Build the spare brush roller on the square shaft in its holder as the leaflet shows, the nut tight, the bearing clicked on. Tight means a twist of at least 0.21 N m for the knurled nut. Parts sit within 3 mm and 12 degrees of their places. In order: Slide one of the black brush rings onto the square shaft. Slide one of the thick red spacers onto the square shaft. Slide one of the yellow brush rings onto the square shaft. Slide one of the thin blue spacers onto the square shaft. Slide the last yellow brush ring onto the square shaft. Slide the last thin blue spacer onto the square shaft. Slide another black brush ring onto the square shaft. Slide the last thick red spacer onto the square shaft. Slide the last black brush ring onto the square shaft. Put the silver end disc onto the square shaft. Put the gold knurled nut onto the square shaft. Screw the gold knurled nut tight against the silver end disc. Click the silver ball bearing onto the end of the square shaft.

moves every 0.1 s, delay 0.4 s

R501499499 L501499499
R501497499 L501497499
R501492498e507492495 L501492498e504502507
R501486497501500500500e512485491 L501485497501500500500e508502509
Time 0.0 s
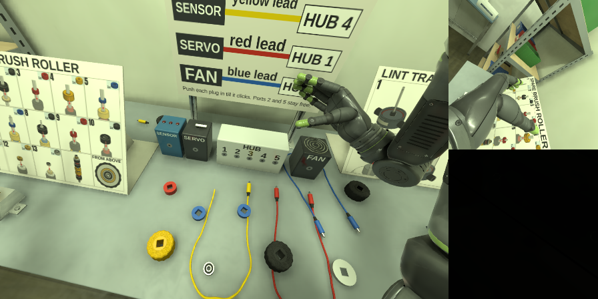C546 R542543331401500515513460591096t515488623i521606624m504606625r487607622l472604602e559487292 L395522303503511599598482499096t515512623i521394624m504394625r487393622l472396602e369562225 E481537

R501480497e514479490 L502480497e510497508
R501477498e513476489 L502476497e511492508
R501472499e512472487 L501472498e512489510
R501471499e510472486 L500471499e513487510
R500471499e509473488 L500471500e512485508
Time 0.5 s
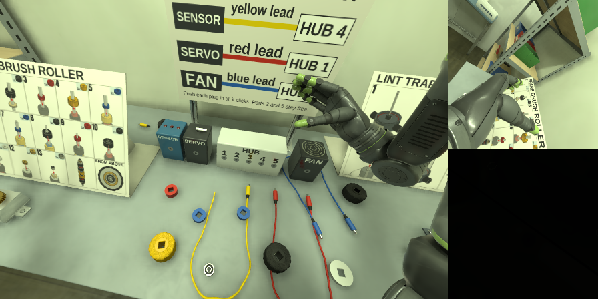C545 R541543333401500514513460590096t515488623i521606624m504606625r487607622l472604602e562486292 L395522304503511599598482499096t515512623i521394624m504394625r487393622l472396602e370567230 E481537

R500476500e509476492 L500475500e510485504
R501477500e509478494 L500477500e509485502
R501477500e508478494 L501478500e509486502
R500477500e507477494 L501477500e509485503
R500477500e507478495 L500477500e509485504
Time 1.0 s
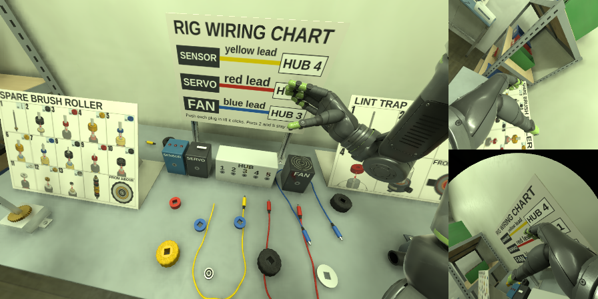C542 R539544340401500514513460591096t515488623i521606624m504606625r487607622l472604602e565487293 L392522311503511599598482499096t515512623i521394624m504394625r487393622l472396602e374574241 E481537

R500477500e507478495 L500477500e510485505
R500478500e507479496 L500478500e509486503
R500479500e506479497 L500479500e509486503
R500478500e506479497 L500479500e509486504
R500478500e506478496 L500478500e511486507
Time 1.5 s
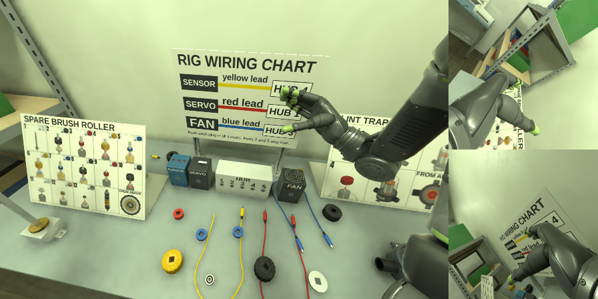C539 R537546346401500514513460591096t515488623i521606624m504606625r487607622l472604602e567489295 L390524317503511599598482499096t515512623i521394624m504394625r487393622l472396602e376581248 E481537

R500478499e506479497 L500478500e510486506
R500479499e506479498 L500479500e510486506
R500479500e506479497 L500479500e512486508
R500478500e506479497 L499478500e514487510
R500480500e507480498 L500481501499500500500e515489510
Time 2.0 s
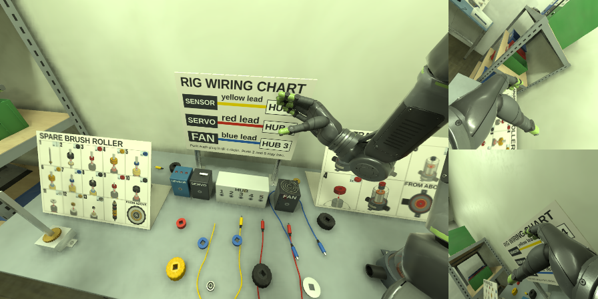C538 R536547349401500514513460591096t515488623i521606624m504606625r487607622l472604602e569489296 L389525320503511599598482499096t515512623i521394624m504394625r487393622l472396602e380584253 E481537

R500484500499500500500e508483502 L500485500e516493508
R500490500e508488502 L500490500e517498509
Re506495500 L500494499e516503510
Le510504508
R500498498
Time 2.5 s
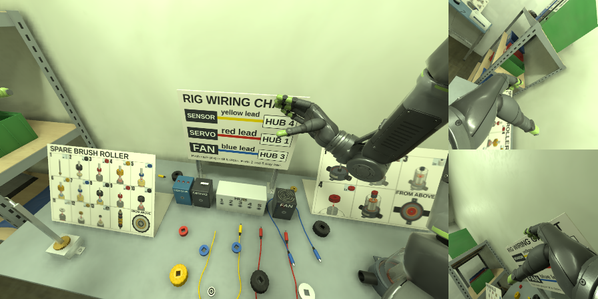C537 R535549351401500514513460591096t515488623i521606624m504606625r487607622l472604602e572491297 L389527322503512599598482499096t515512623i521394624m504394625r487393622l472396602e387590259 E481537

hold
hold
L500499499
Li499500500m500507500r500502500
Li497500500m500533494r500520501l501508504
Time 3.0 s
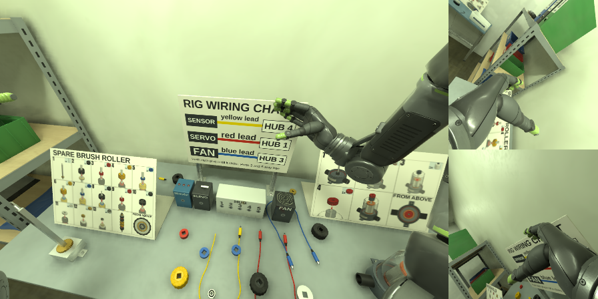C537 R535550351401500514513461591096t515488623i521606624m504606625r487607622l472604602e573492297 L388528322503512599598482499096t515512623i521394624m504394625r487393622l472396602e391593262 E481537

Li495500500m501556473r501552487l503537506
Li495500500m502552456r502563458l507561486
Lm501529460r502544447l507555457
Lr502516459l505528452
Lm501502492r501502485l501504471
Lm501501494l500499491
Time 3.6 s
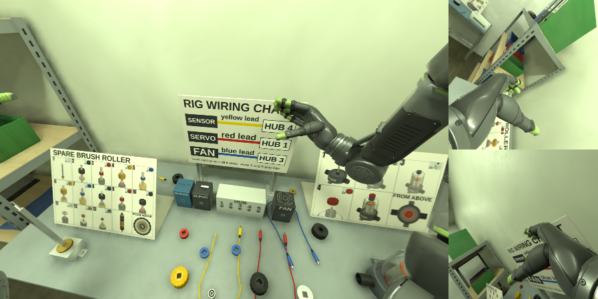C537 R535550351401500514513461591096t515488623i521606624m504606625r487607622l472604602e573491297 L389528322503512599598482499080t515512623i517395624m505439611r488430617l473419609e391593262 E481537

Lr500500498l500500498
Lm500500497r500500498l500500498
Lr500500498
Lr500500499
B497498500
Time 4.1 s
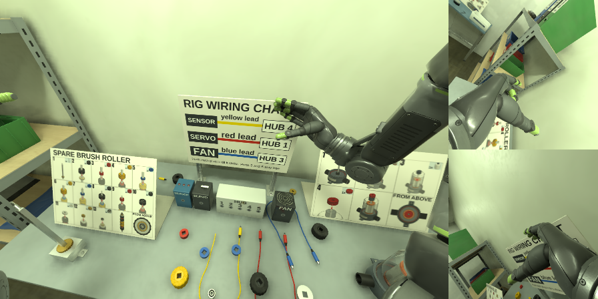C537 R535550351401500514513461591096t515488623i521606624m504606625r487607622l472604602e573491297 L389528322503512599598482499072t515512623i515395624m506457576r490461570l479461561e391593262 E481537

Lr500499499 B489493501
B476485503
B463477505
B454471506
B450469506
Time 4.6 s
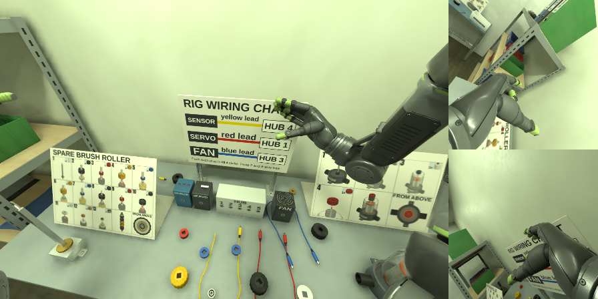C537 R535550350401501514513461591096t515488623i521606624m504606625r487607622l472604602e574491296 L389529322503512599598482499072t515512623i515395624m506457574r490460567l479461559e392593261 E481537

B451469506
B457473506
B467479505
B479488503
hold
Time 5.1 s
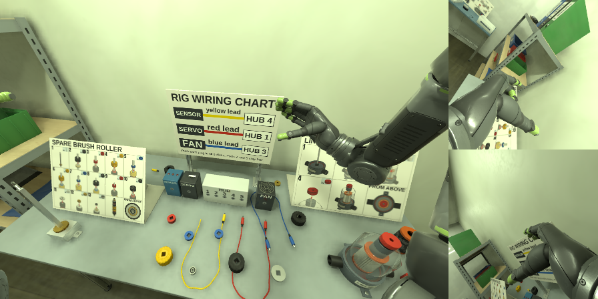C537 R535549350401500514513460591096t515488623i521606624m504606625r487607622l472604602e572491298 L389527321503511599598482499072t515512623i515395624m506457574r490460567l479461559e390593263 E481537

hold
hold
hold
hold
hold
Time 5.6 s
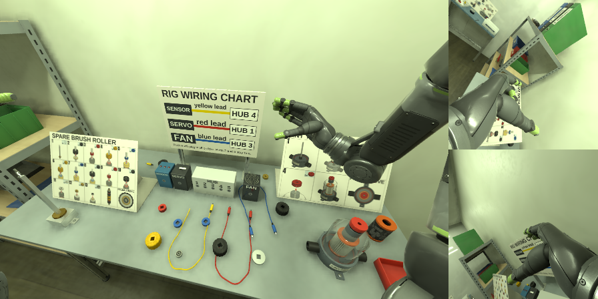C537 R534549351401500514513460591096t515488623i521606624m504606625r487607622l472604602e572491298 L388528322503512599598482499072t515512623i515395624m506457574r490460567l479461559e390593263 E481537

hold
hold
hold
hold
hold
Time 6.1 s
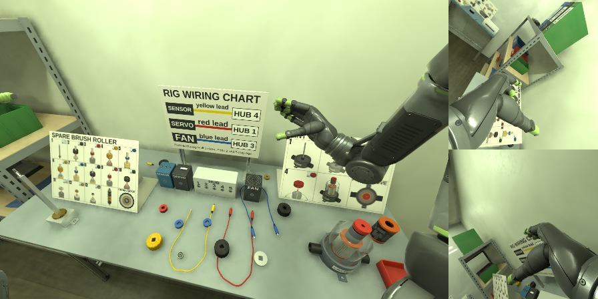C537 R535550350401500514513460591096t515488623i521606624m504606625r487607622l472604602e573491297 L389528322503512599598482499072t515512623i515395624m506457574r490460567l479461559e391593262 E481537

E507506
E528525
E554550
E572566
E569563
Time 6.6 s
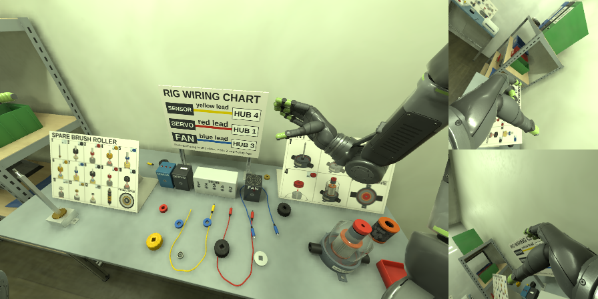C537 R535550350401500515513461591096t515488623i521606624m504606625r487607622l472604602e573491297 L389528322503512599598482499072t515512623i515395624m506457574r490460567l479461559e391593262 E481537

E547542
hold
hold
hold
hold
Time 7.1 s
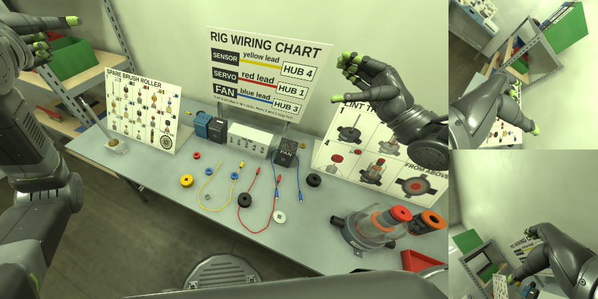C553 R569544338409500543539461583096t515488623i521606624m504606625r487607622l472604602e590486276 L421522354532512594594482471072t515512623i515395624m506457574r490460567l479461559e406587296 E498553

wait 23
L509508499498503502500t500498501i500502501
L519519500497505505500t500497501i500503501
L527531501495507507500
L530539502494509508500t500497501i500502501
L532543501493510508500e501524482
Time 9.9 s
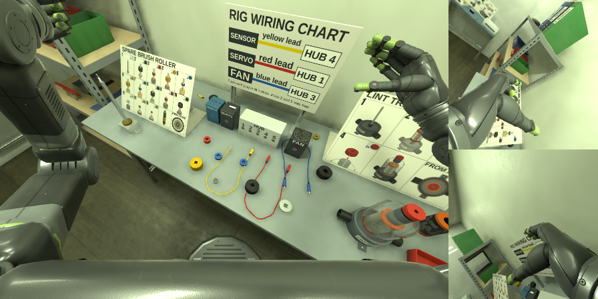C554 R573543337411500545542461582096t515488623i521606624m504606625r487607622l472604602e592485274 L426523356536513593593482467071t515512623i515395624m506457574r490460566l479461559e408587299 E500554

L532544500493510508500t500498500i500502500e500522481
L532544499494509509500t500496501i500506502r500500499e500521481
L532544499494510509500t500499500i500501500e502520482
L533543498494510509500t500495501i500501500e502518483
L533542497493510508500t500489502i500508501m500500497r500500498l500500498e503515485
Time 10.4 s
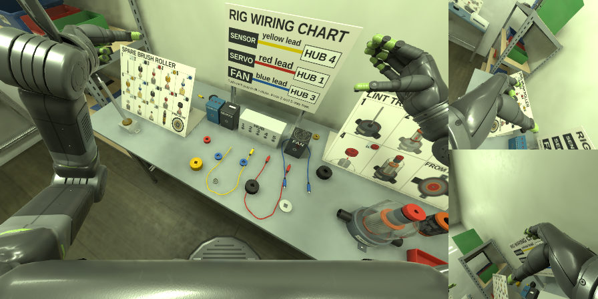C554 R573543337411500545542461582096t515488623i521606624m504606625r487607622l472604602e592485274 L442543357546528584589491455065t515508624i515400625m506457574r490460566l479461559e410598291 E500554

L535541494494510509500t500499500i500501500m500499500r499500500l500500501e504513486
L536540492494510509500t500494501i500507501m500500499r500500499l500500499e505512488
L537538488494510508500t500505498i500495498m500500502r500500501l500500501e507511490
L537537485494510508500t500499500i500502500m500500501e509511492
L538534481495510509500t500486501i500513501m500500498r500499498l500500499e511510494
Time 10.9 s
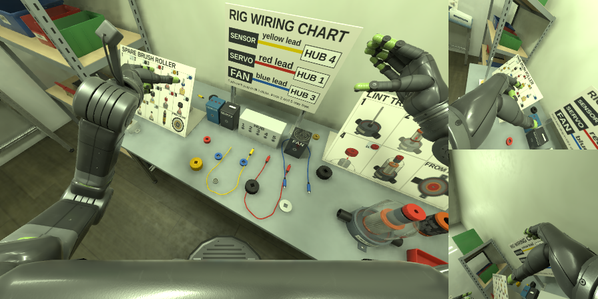C554 R573543337411500545542461582096t515488623i521606624m504606625r487607622l472604602e592485274 L460566356554544572580498441052t515499626i515407627m506456573r490460565l479461558e411607283 E500554

L538532478495510509500t500499499i500500499m500500501r500500501l500500501e513509495
L538530476495510508500t500497500i500503500m500501500r500499500l501500500e514508496
L537531474494510508500t500509498i500491498m500500502r500500502l501500501e514508495
L536532473494510509500t500501500i500500499e514508495
L534532473495510509500t500492500i500508500m500500497r500500498l500500498e513508494
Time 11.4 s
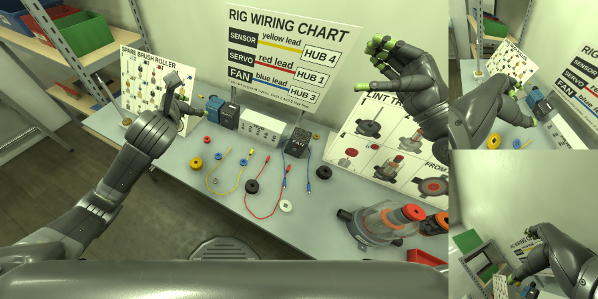C554 R573543337411500545542461582096t515488623i521606624m504606625r487607622l472604602e591485274 L480585348557559557569504427042t515493626i515415627m506456573r490460564l478461559e416612279 E500554

L534535474495511508500t499500500i500501500m500500499r500501500l499500500e513509493
L533536475494511508500i500497500m500500501l500500501e513508492
L532536475494511508500m500500502r500500501l500500501e513507492
L532537476495511508500t500502499e512506493
L531539476495511507500e512507493
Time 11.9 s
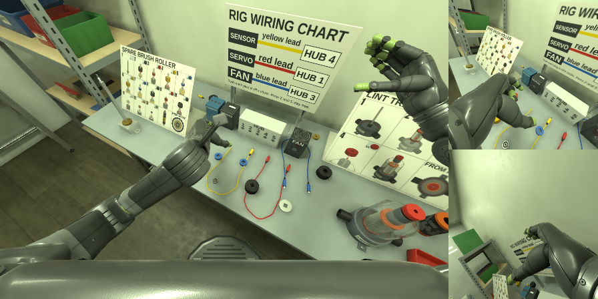C554 R573543337411500545542461582096t515488623i521606624m504606625r487607622l472604602e591485274 L498603334555573541554506416043t515494625i515414626m506457572r490460565l479461558e423617276 E500554

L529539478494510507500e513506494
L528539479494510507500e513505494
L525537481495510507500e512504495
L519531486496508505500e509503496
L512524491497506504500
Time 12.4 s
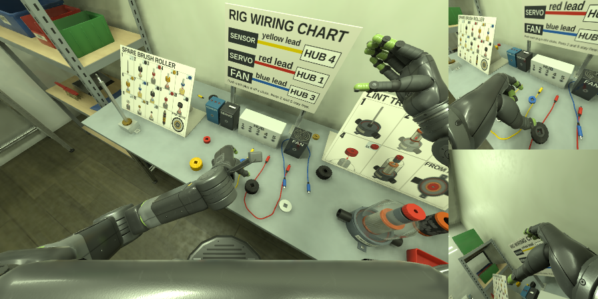C554 R573543337411500545542461582096t515488623i521606624m504606625r487607622l472604602e591485274 L515623321551583523537504407051t515498624i515408626m506456574r490460566l478461559e430620273 E500554

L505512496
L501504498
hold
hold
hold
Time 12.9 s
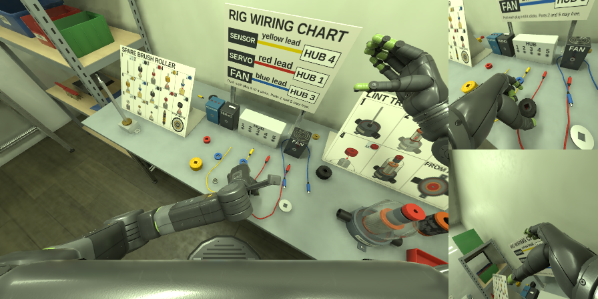C554 R573543337411500545542461582096t515488623i521606624m504606625r487607622l472604602e591485274 L524638315545589512525500403051t515498624i515408626m506456574r490460566l478461559e434622271 E500554

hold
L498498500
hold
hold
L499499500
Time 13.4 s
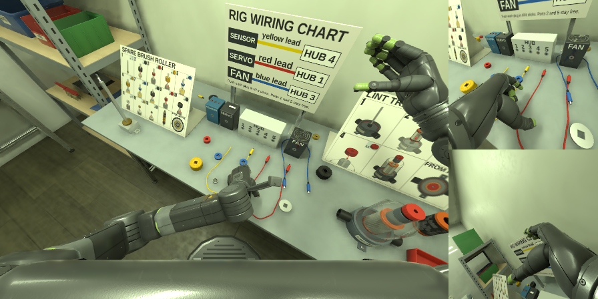C554 R573543337411500545542460582096t515488623i521606624m504606625r487607622l472604602e591485274 L524638314545588512525500403051t515498624i515408626m506456574r490460566l478461559e434622271 E500554

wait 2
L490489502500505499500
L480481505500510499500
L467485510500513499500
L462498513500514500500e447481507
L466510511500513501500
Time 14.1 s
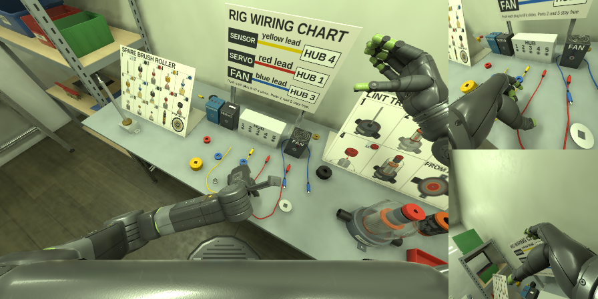C554 R573543337411500545542461582096t515488623i521606624m504606625r487607622l472604602e591485274 L521636315546588510521500402051t515499624i515408626m506456574r490460566l478461559e432621271 E500554

L476515507500511502500
L489511503499506501500
L496504501
hold
hold
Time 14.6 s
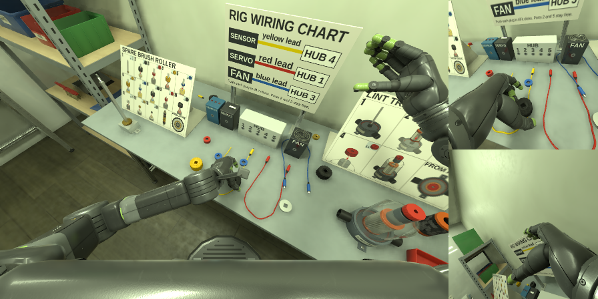C554 R573543337411500545542460582096t515488623i521606624m504606625r487607622l472604602e592485274 L508637319546589501501500400051t515499624i515408626m506456574r490460566l478461559e411614273 E500554

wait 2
L500506500
L501513500
L500516500
L500515501501500500500
L499513501
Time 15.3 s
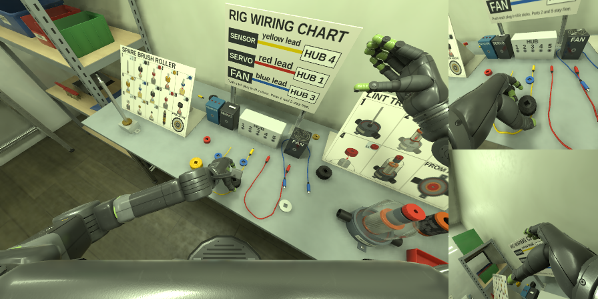C554 R573543337411500545542461582096t515488623i521606624m504606625r487607622l472604602e592485274 L507638319546589499499500400051t515499624i515408626m506456574r490460566l478461559e410613273 E500554

L499510500
L499506500
hold
hold
Lt500496500i500502500
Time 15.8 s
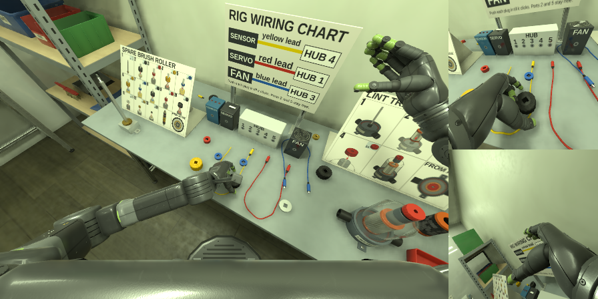C554 R573543337411500545542461582096t515488623i521606624m504606625r487607622l472604602e591485274 L507646320546589500499500400051t515499624i515408626m506456574r490460566l478461559e410615270 E500554

Lt500494500i500504500
Lt500494500i500504500
Lt500494500i500504500
Lt500495500i500504500
Lt500495500i500505500
Lt500495500i500505500
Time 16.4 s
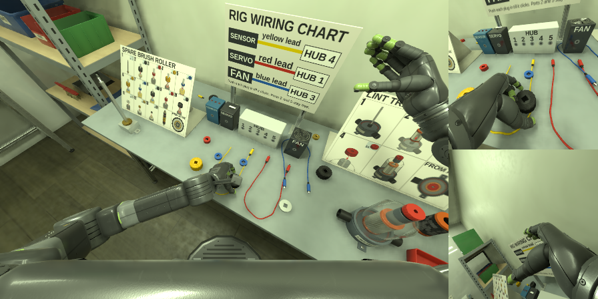C554 R573543337411500545542461582096t515488623i521606624m504606625r487607622l472604602e591485274 L507647320546589500499500400045t515494624i515412626m506456574r490460566l478461559e410615270 E500554

Li500505500
Lt500497500i500505500
Lt500497500i500505500
Lt500497500i499505500
Lt500499500i500502500
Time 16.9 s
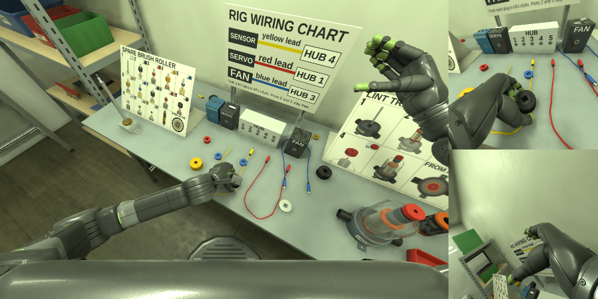C554 R573543337411500545542461582096t515488623i521606624m504606625r487607622l472604602e591485274 L507647320546589500499500400034t515487624i515418626m506456574r490460566l478461559e410615270 E500554

Lt501495500i501505500m500500499r500500499l500500499
Lt501490499i501509499m500500497r500500497l501500497
L499498500t501488499i501511499
L499495500t501487498i501513498m500500497r500500497
L499490500m500500497r500500497l501500498
L499486499t500488498m500500497l501500498
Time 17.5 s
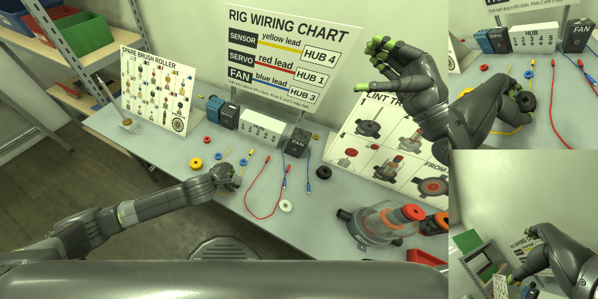C554 R573543337411500545542461582096t515488623i521606624m504606625r487607622l472604602e591485274 L507647320546589500499500400031t515485624i515422626m506456573r490460565l478461558e410615270 E500554

L499483500m500500497r500500497l500500498e500496509
L500478500m500500497r500500497l500500498e500494511
L499476500
L499476500m500500497r500499498l500499498
L499480500
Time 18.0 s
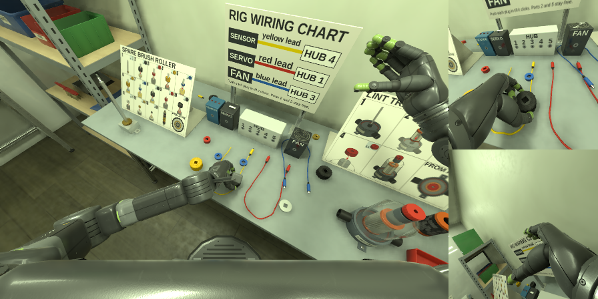C554 R573543337411500545542460582096t515488623i521606624m504606625r487607622l472604602e591485274 L507642320546589500499500400030t515484624i515423626m506456569r491460561l479461555e410614271 E500554

L500487500m500500497r499499498l500499498
hold
hold
Lm500499499r500498499l500499499
L497498500
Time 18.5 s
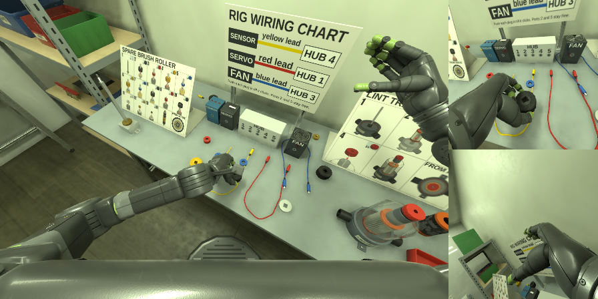C554 R573544337411500545542461582096t515488623i521606624m504606625r487607622l472604602e592485274 L507632320546589500499500400030t515484624i515423626m506456565r490459558l479460552e411612276 E500554

L491491505500499500500
L482483512500497499500
L472478520500495499500
L465477525500495498500e475481505
L460476529500494498500e471478504
L459476530500494498500e472478502
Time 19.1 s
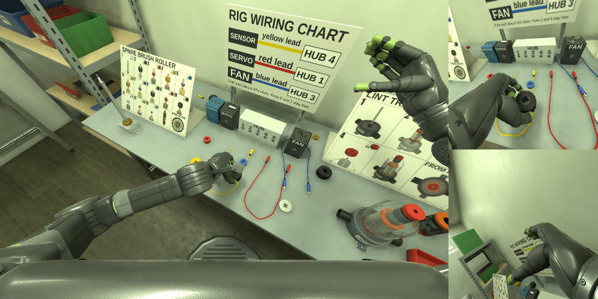C554 R573544337411500545542461582096t515488623i521606624m504606625r487607622l472604602e591485274 L505630321546589500500500400030t515484624i515423626m506455563r490457556l478459551e409610277 E500554

L458476530500493498500e474479500
L458477529500493499500e475479499
L459477528500493499500e478479498
L459475528501493499500e480479498
L459474528501492499500e482480498
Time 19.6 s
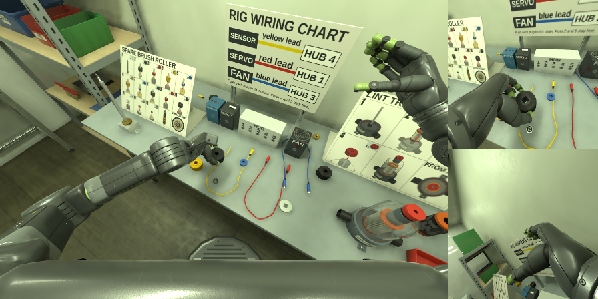C554 R573543337411500545542461582096t515488623i521606624m504606625r487607622l472604602e592485274 L487618335548588505510500400030t515484624i515423626m506455563r490457556l478459551e395600278 E500554

L459473527501492499500e483480499
L459472525500492499500
L459471524500492500500
L459470522500492500500
L458470522500491500500
